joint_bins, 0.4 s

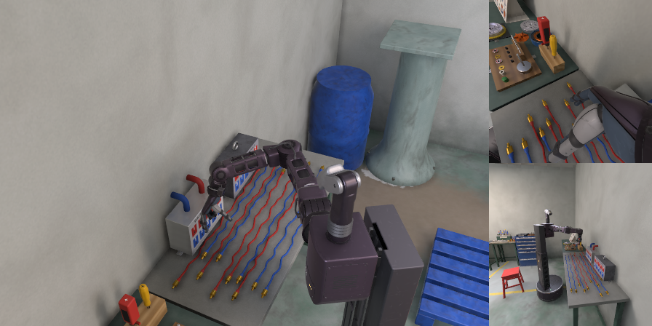R joints -3 91 -4 102 105 -67 19, 378 -371 260, -40 38 -83, 90 0 -43, 81, tips 13 -11 103, 20 89 104, 5 90 105, -9 34 56, -18 32 51. Torso joints 789. Base. Camera 368 852 1508, -6 -78 -62, -99 10 -3

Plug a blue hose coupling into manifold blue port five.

79 21 183 165 20 118 148 255 128 128 128 128 128 128 128 128 128 128 128 128 128 128 128 128 128 128 128
